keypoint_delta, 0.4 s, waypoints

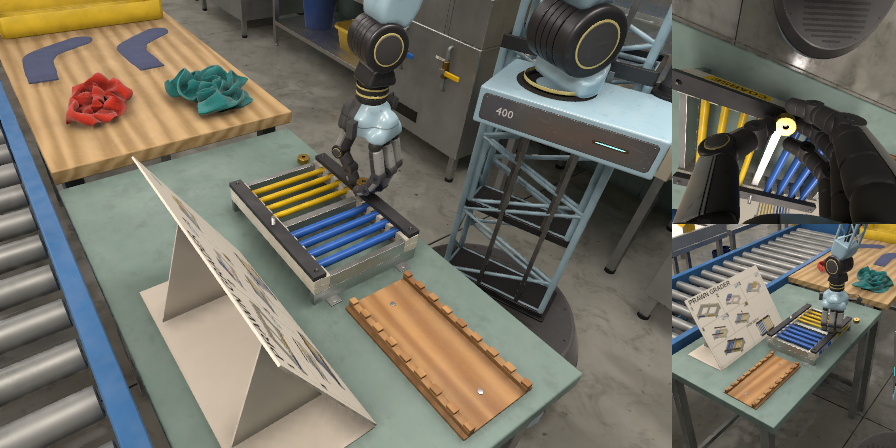R 85 560 830, 0 100 -1, 80 0 -60, 23, tips 0 -22 175, 30 10 174, 0 25 178, -30 10 173. Base. Camera 1415, 3 63 77, 100 -5 0

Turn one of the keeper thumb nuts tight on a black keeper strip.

R503500498534500505467500500t500515494i500503501m500488496r500502502 B500500500
